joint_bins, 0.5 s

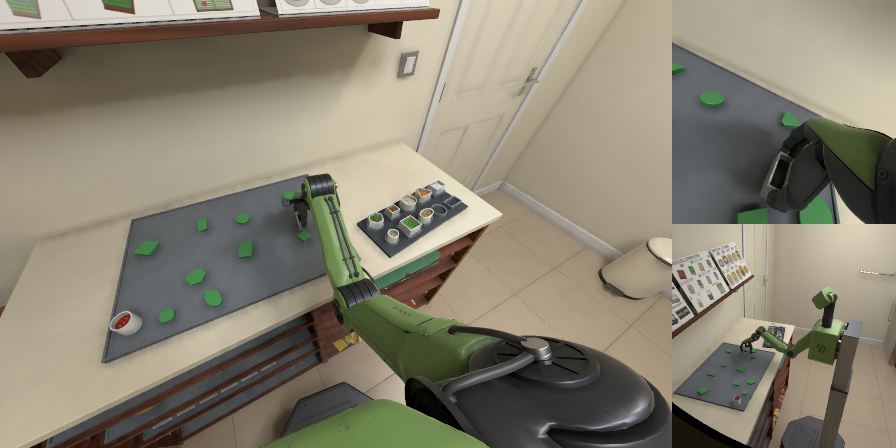R joints 36 -7 83 -82 4, 658 -74 46, -1 14 -99, 100 2 0, 49, tips 15 14 124, 23 78 126, 6 78 125, -10 40 59. Torso joints 689. Base. Head -18 48. Camera 125 -25 592, 64 -21 -74, -31 -95 0

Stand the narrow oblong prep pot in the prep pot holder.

139 133 143 103 137 91 128 128 128 128 128 128 128 128 128 128 129 125 128 128 128 128 128 128
